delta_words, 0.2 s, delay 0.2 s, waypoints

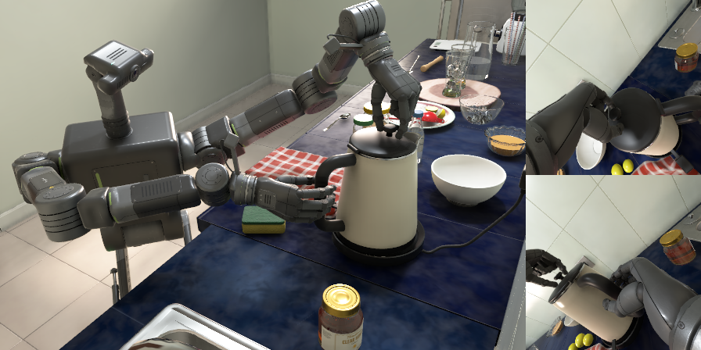R 96 481 785, 89 14 44, 45 0 -89, 32, tips 15 21 125, 21 68 126, 4 68 125, -13 70 122, -29 68 110. L 236 388 841, 0 100 0, -60 0 80, 19, tips 15 -22 124, 15 -69 126, 6 -44 65, -10 -42 58, -22 -41 52. Camera 654, -3 50 87, 100 5 0

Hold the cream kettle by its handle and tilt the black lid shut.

R left 72 up 11 near 40 tipaway 0 open 32t500485500i500518499m500518500r500516500l502521500 L left 11 up 37 near 5 tipaway 0 open 24t500515500i500482499m500501508r500502508l500501506
